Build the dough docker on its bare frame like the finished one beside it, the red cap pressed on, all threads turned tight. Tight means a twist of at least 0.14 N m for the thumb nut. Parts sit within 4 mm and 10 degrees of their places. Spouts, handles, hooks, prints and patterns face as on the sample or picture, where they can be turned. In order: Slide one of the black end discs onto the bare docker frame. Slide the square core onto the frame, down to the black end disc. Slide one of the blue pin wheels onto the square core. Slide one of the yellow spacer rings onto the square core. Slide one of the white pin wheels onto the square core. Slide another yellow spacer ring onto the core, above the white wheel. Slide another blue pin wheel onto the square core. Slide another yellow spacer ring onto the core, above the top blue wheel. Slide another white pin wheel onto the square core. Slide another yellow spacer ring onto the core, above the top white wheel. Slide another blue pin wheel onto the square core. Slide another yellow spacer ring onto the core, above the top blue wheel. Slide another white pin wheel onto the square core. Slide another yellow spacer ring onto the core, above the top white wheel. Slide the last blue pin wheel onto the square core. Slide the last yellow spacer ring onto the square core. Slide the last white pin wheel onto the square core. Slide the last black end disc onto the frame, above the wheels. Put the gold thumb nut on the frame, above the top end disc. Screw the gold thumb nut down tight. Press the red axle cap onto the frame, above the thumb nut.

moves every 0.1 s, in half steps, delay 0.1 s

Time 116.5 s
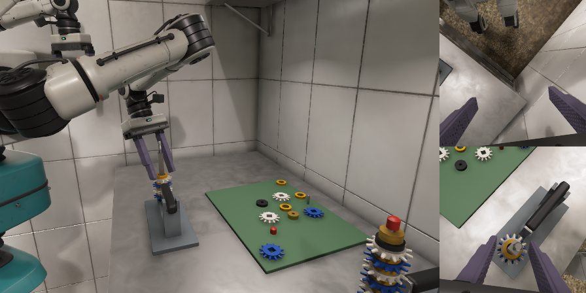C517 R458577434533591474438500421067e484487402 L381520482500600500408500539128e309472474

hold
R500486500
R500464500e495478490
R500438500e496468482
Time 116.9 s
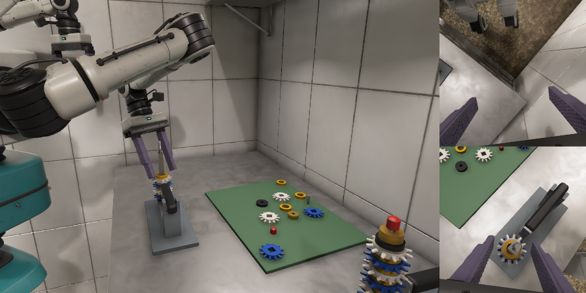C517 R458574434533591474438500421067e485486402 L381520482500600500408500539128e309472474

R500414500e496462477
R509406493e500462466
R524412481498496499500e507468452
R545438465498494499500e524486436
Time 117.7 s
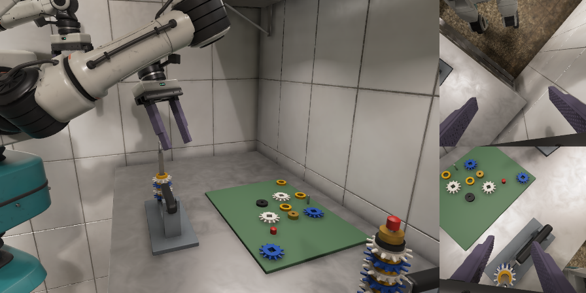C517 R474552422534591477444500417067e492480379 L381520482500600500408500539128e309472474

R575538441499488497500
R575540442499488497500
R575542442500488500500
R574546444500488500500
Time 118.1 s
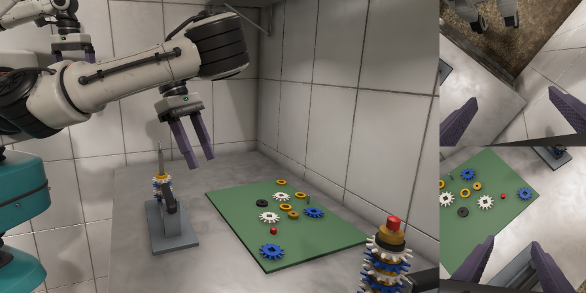C517 R491560409536591480452500413067e499493358 L381520482500600500408500539128e309472474

R572550446499488497500
R572552446499490497500
R572552446499490497500
R572554446499490497500e469560422
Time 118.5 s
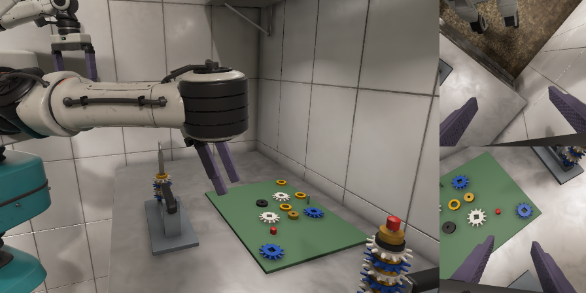C517 R507571397538591483459500409067e498512337 L381520482500600500408500539128e309472474

R571556447501490498500e463536427
R569556447501490498500
R566558450501492498500
R556556459501494498500
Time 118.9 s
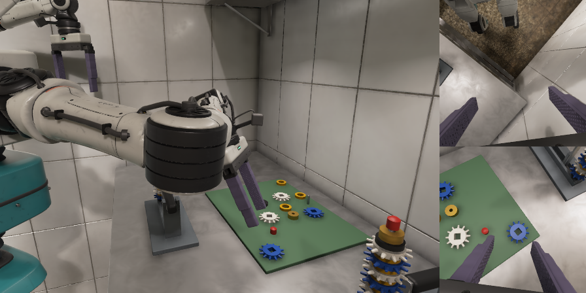C517 R522584385539591486466500406067e490522321 L381520482500600500408500539128e309472474

R540546472
R523530485
R507514494
hold
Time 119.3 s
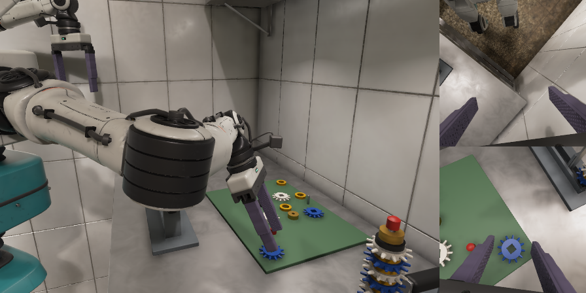C517 R530593379540591487468500405067e487523315 L381520482500600500408500539128e309472474

hold
hold
hold
R501518503
R501534503500498500500
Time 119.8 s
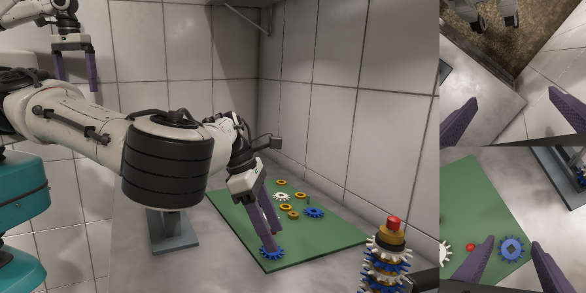C517 R530593379540591487468500405067e486523315 L381520482500600500408500539128e309472474

R500536500
R498528499
R500516500
hold
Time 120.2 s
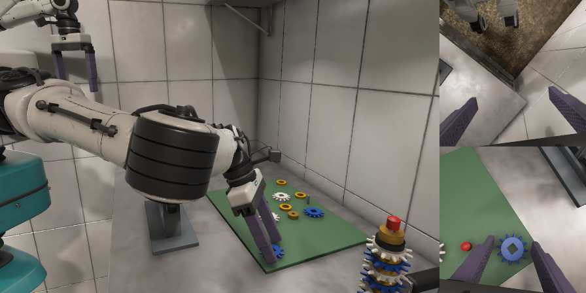C517 R530600379540591487469500405067e487522317 L381520482500600500408500539128e309472474

hold
hold
R498500499500500500485
hold
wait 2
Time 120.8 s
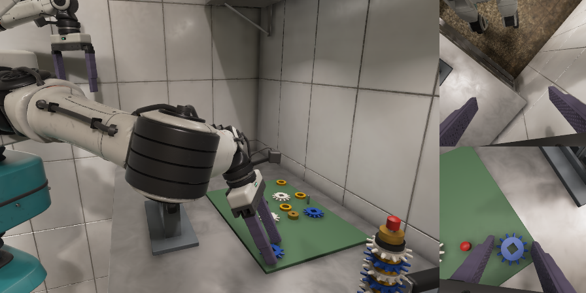C517 R530600379540591487469500405063e488522317 L381520482500600500408500539128e309472474

hold
hold
R500488500
R499466502
R488444510
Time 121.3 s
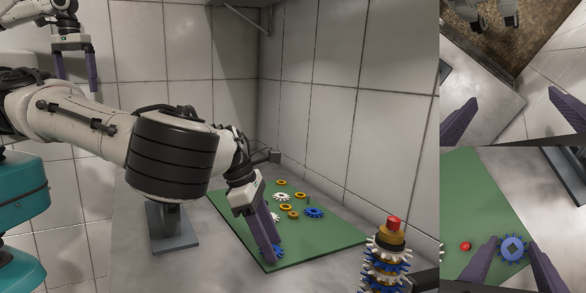C517 R530599379540591487469500405056e487522316 L381520482500600500408500539128e309472474

R473426522500502500500
R460422532497504501500
R449426541497504501500
R442432547500504500500
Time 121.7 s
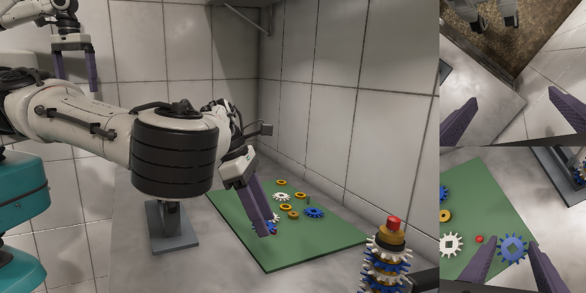C517 R524585384540591487467500405056e489521318 L381520482500600500408500539128e309472474

R437438549500504500500
R434444550500504500500
R434448552499506502500
R431452553
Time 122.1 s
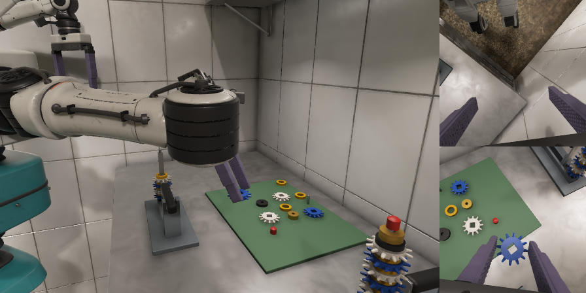C517 R510570394540590486465501406056e496516330 L381520482500600500408500539128e309472474

R430454555499504502500e521450591
R430456557500506500500e516444594
R430458557e505438596
R425462558499504502500e497436595
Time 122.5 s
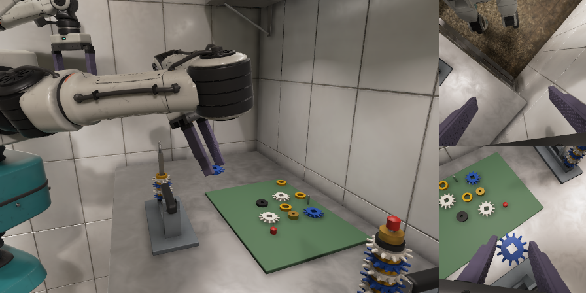C517 R495560406540590484461500408056e501505350 L381520482500600500408500539128e309472474

R425464559501504503500e483424592
R425466559501504503500e468412586
R425468558e457414582
R425472558502502501500e447420579
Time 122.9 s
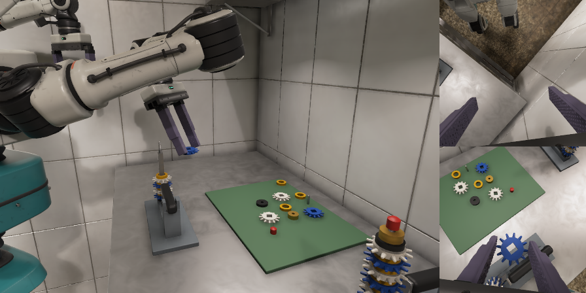C517 R478551419539590482459500409056e497488371 L381520482500600500408500539128e309472474

R426476560502504501500e445438578
R436484553e453464570
R452500538
R473506522
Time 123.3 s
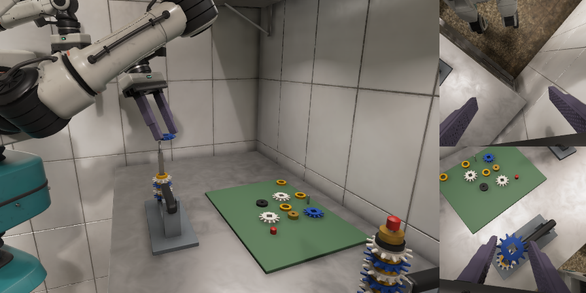C517 R462546432538590481456500410056e485474388 L381520482500600500408500539128e309472474

R488504508
hold
hold
hold
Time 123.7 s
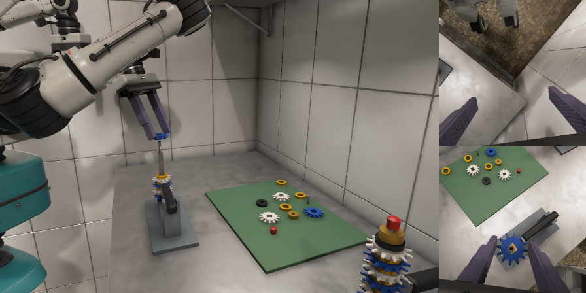C517 R458547434538591482456500410056e483473392 L381520482500600500408500539128e309472474

R500520500
R499542502
R501548503
R500542500
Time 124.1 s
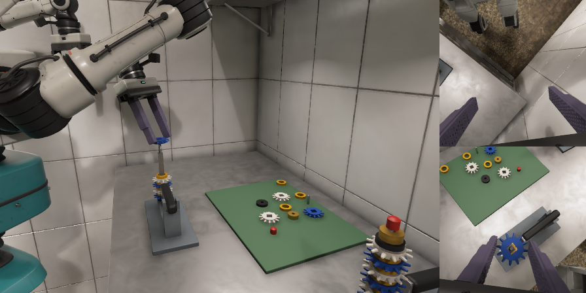C517 R458552435538591482457500410056e483475394 L381520482500600500408500539128e309472474

R500530500
R500520500
R500510500
Re496494500
